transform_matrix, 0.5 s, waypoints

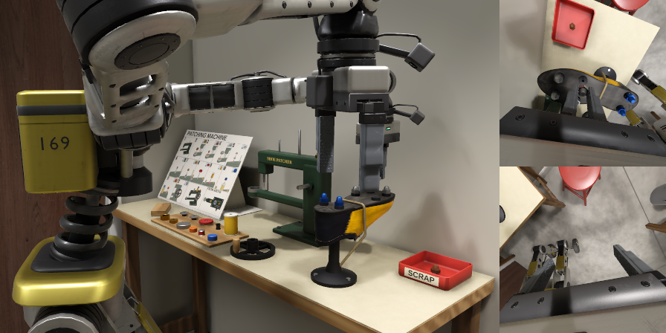R 302 -354 327, 0 0 -100, 0 -100 0, 110. L 583 77 230, 0 0 -100, -86 -50 0, 17. Base. Camera 69 -850 426, 22 96 -17, 97 -23 -1
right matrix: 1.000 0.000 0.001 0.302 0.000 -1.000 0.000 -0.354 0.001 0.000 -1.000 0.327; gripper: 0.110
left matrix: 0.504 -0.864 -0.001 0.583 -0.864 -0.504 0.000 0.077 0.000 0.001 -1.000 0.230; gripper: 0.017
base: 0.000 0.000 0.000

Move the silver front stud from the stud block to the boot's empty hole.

left matrix: 0.504 -0.864 -0.001 0.583 -0.864 -0.504 0.000 0.077 0.000 0.001 -1.000 0.207; gripper: 0.000
